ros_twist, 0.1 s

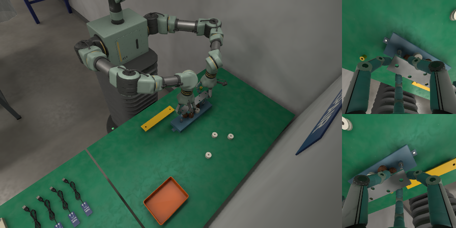R 525 32 935, 0 0 -100, -87 -49 0, 42, tips 0 -30 146, 24 14 146, -25 16 146. L 529 221 936, 0 0 -100, 86 -52 0, 42, tips 0 31 146, 23 -14 146, -25 -15 146. Base. Camera 914 -496 1787, -40 43 -81, 69 72 4

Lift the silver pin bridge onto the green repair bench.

right_twist: {linear: {x: -0.141, y: 0.145, z: -0.004}, angular: {x: 0.00, y: 0.00, z: 0.00}}
right_gripper: {position: 0.027}
right_thumb: {thumb_x: 0.000, thumb_y: 0.000, thumb_z: 0.000}
right_index: {index_x: 0.000, index_y: 0.000, index_z: 0.000}
right_middle: {middle_x: 0.000, middle_y: 0.000, middle_z: 0.000}
left_twist: {linear: {x: -0.140, y: 0.148, z: 0.000}, angular: {x: 0.00, y: 0.00, z: 0.00}}
left_gripper: {position: 0.027}
left_thumb: {thumb_x: 0.000, thumb_y: 0.000, thumb_z: 0.000}
left_index: {index_x: 0.000, index_y: 0.000, index_z: 0.000}
left_middle: {middle_x: 0.000, middle_y: 0.000, middle_z: 0.000}
cmd_vel: {linear: {x: 0.000, y: 0.000}, angular: {z: 0.00}}
